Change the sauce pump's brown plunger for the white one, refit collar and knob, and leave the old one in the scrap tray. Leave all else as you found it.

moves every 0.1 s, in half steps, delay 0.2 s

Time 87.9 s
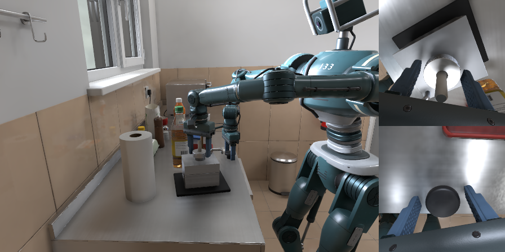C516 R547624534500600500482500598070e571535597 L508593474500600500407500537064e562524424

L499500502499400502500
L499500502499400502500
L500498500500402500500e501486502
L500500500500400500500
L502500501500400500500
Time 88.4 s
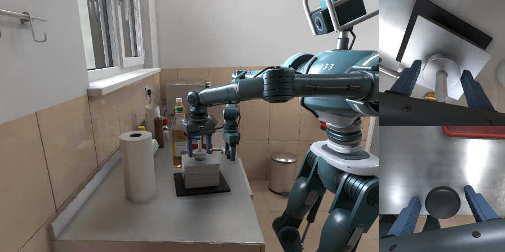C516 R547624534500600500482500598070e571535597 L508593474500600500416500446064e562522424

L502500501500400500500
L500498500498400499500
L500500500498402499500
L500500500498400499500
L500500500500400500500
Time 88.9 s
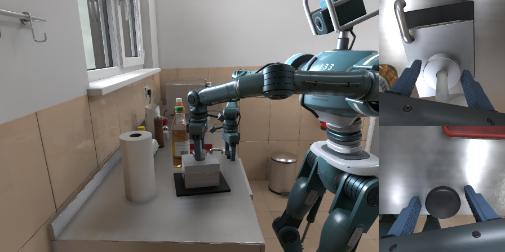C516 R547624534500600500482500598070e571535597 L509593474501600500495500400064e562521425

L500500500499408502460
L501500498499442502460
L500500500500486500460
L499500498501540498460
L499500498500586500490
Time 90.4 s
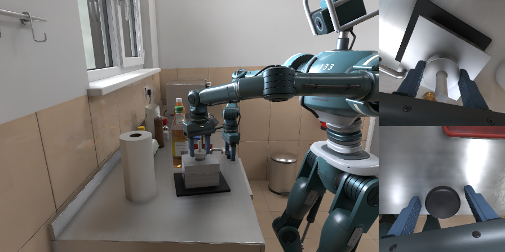C516 R547623534500600500482500598070e571536597 L508593474499600499402499481052e562523424

L499502502501606498500
L501502502501608496500
L502502501501608496500
L502502501501606498500
L502502501501608498500
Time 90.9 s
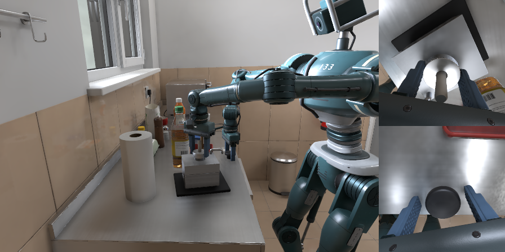C516 R547624534500600500482500598070e571536597 L508593474499600500432499573052e562525423

L502502501501604498500
L502502501501592498500
L502502501499578498500
L502502501499572498500
L500502500500570500490
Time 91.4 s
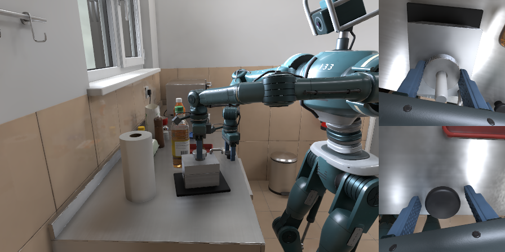C516 R547624534500600500482500598070e571536597 L508593474500600500513500599054e562527423

L500502500500544500490
L500500500500516500490
hold
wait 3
R500500500500500500460 L500500500500506500517
R500500500500500500460
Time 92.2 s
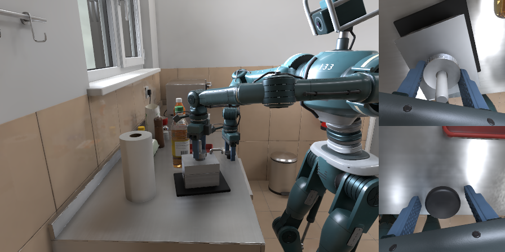C516 R547624534500600500482500598070e571536597 L508593474500600500542500591052e562527423

R500500500500500500460
R500500500500500500460
R500500500500500500460
R500500500500500500490
R500500500500500500490
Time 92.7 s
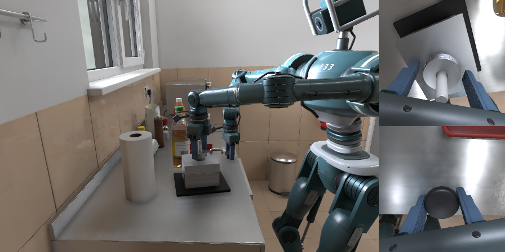C516 R547624534500600500482500598046e571536597 L508593474500600500544500590069e562527423

R500500500500500500490
L500488500500498500500
L500464500500494500500
L501434498500488500500
L499410498500482500500e502446499
R500488500 L506414479498478499500
R500466500e503482505 L516436444498476499500
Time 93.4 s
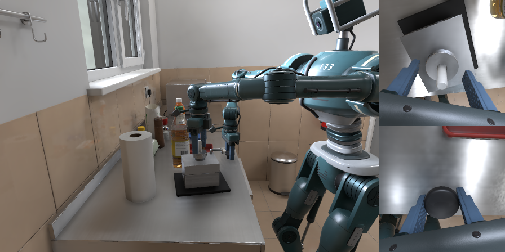C516 R547624534500600500482500598046e571536597 L508583474500600500538500592069e562519422

R500442500500498500500e507470510 L524462415500474500500
R502420501e512460516 L528484402500476500500
R500406500500498500500 L529496398500478500500
R500402500 L531500399501480498500
R495402495501496498500 L530496396501480498500
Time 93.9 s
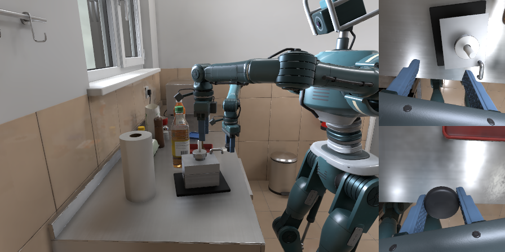C516 R547609534500600500481500598046e574527600 L514570455499600500516500599069e569513400

R490404485 L530498396500478500500
R480412469502496501500 L529498398498478499500e552492428
R468428451 L531498401498480499500
R458446436500498500500 L525498413500482500500
R451466424500496500500 L519500435501486498500
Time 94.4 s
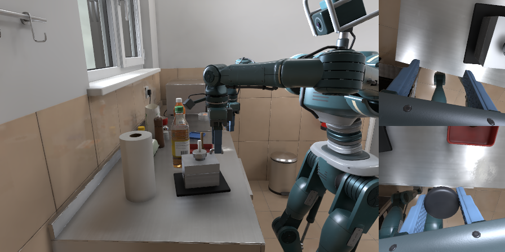C516 R544583529500600500478500598046e570517596 L522569427499600500496500600069e583512378

R446482420 L511500462499492498500
R446492418500498500500 L504500485
R447496416 L501500498500500500500
R446498414499498502500e463494412
R445498416499496502500 L500500500
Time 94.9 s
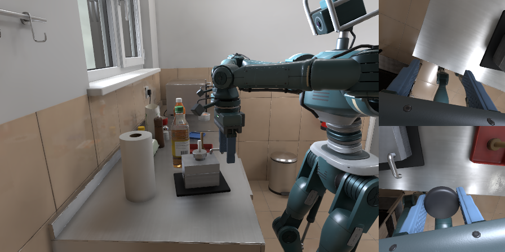C516 R530576508501600500476500597046e556515574 L526569414500600500487500599069e588512372

R447496416
R446498418499498502500
R446498420499498502500
R455498431499498502500
R465498448499498502500
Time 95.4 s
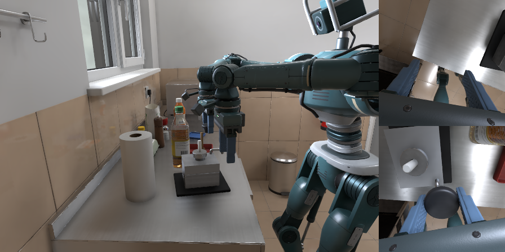C516 R515575485501600501473500596046e549515547 L526569414500600500487500599069e588512372

R479498471
R491500489
hold
hold
hold
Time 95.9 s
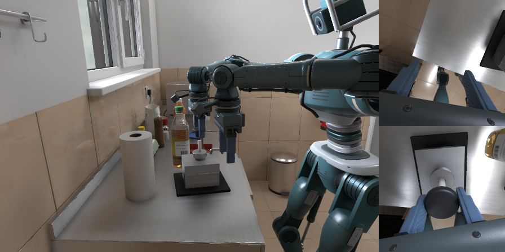C516 R508574475500600500472500596046e549517537 L526569414500600500487500599069e588512372

hold
R499512502
R499524502
R502528501
R500524500
R500522500
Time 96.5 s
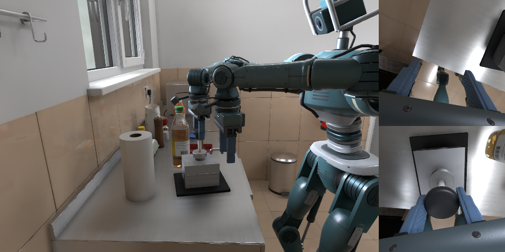C516 R508578475500600500473500596046e549519538 L526569414500600500487500599069e588512372

R500524500
R500522500
hold
hold
R500526500
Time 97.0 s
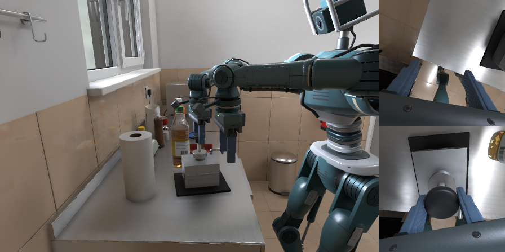C516 R508580475499600500473500596046e549520537 L526569414500600500487500599069e588512372

R500536500
R502542501
R502540501
R502532501
hold
R499532502
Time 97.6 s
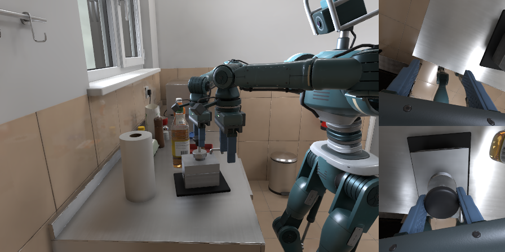C516 R508583475499600500473500596046e549521537 L526569414499600500487500599069e588512372

hold
R499528502
R499512502
R499492502
R499470502
R502450501
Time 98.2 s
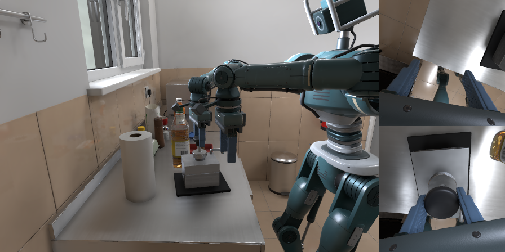C516 R508583475500600500473500596046e549521538 L526569414500600500487500599069e588513372

R502456501
R500474500
R500490500
R500494500
hold
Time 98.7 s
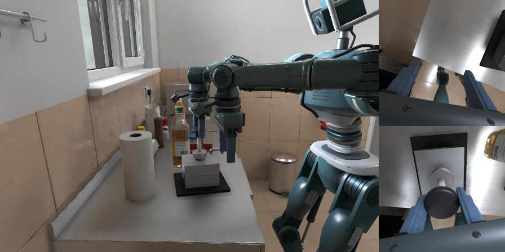C516 R508574475500600500472500596046e549517538 L526569414500600500487500599069e588512372

hold
R500516500
R500536500
R500548500
R500544500
R500536500
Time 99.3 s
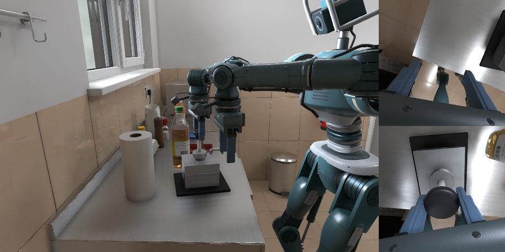C516 R508579475500600500473500596046e549520538 L526569414500600500487500599069e588512372

R500528500
R500530500
hold
hold
hold
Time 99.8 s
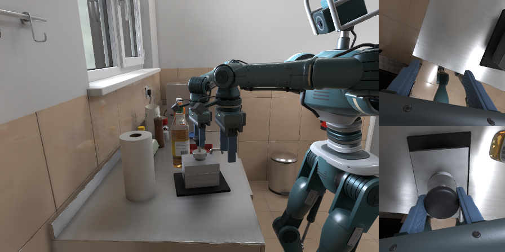C516 R508583475499600500473500596046e549521537 L526569414499600500487500599069e588512372

R499516502
R499504502499498498529
R500500500
R500498500500500500500
hold
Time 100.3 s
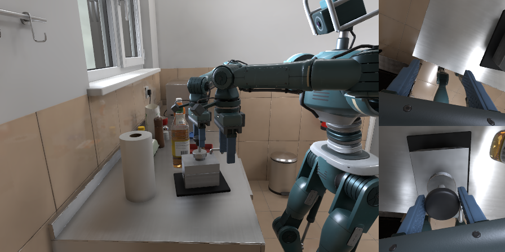C516 R508583475501600500472501596059e548522538 L526570414500600500487500599069e588513372

hold
hold
R500498500
R500482500
R500464500
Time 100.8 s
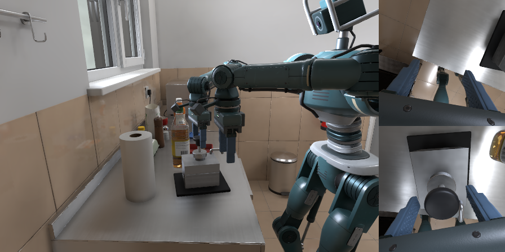C516 R508583475500600500472500596075e548521538 L526569414500600500487500599069e588512372

R500442500e504464499
R505428504
R521426512
R539434524
R551454533
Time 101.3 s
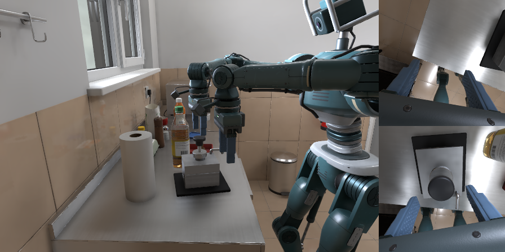C516 R510567476500600500472500596075e550512540 L526569414500600500487500599069e588513372

R555470534
R546480528
R534488520
R516494509
R503498503
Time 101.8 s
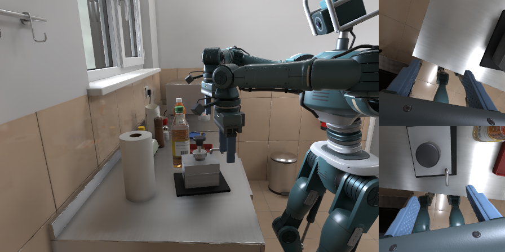C516 R523558483500600499472500596075e551507553 L526569414500600500487500599069e588513372

R500500500
hold
hold
hold
hold
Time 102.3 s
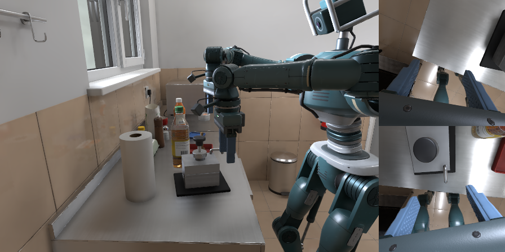C516 R523558484500600500472500596075e552507553 L526569414500600500487500599069e588513372

hold
hold
hold
hold
hold
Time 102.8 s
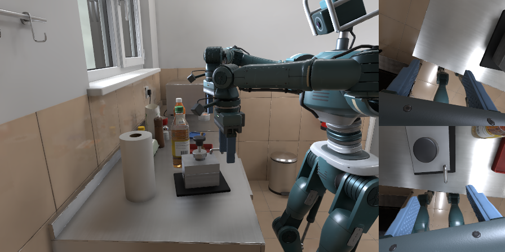C516 R523558484500600500472500596075e552507553 L526569414500600500487500599069e588513372

done
